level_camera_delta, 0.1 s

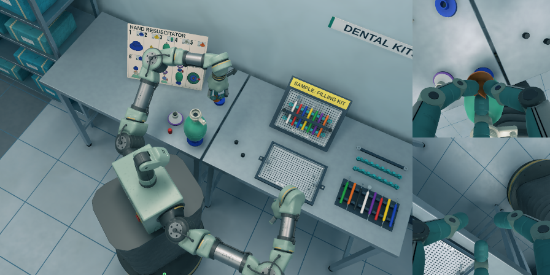R 356 1503 424, 0 100 0, -96 0 29, 35, tips 0 -26 146, 22 13 146, -22 13 147. L 98 1396 946, 0 100 0, 92 0 -39, 7, tips 0 12 146, 10 -6 146, -10 -5 146. Base. Camera 1673, 3 89 46, 100 -4 0

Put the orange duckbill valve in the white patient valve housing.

R500500500500500500501t500500500i500500500m500500500 L502462462500469500493t500493497i492505495m509506495 B500500500
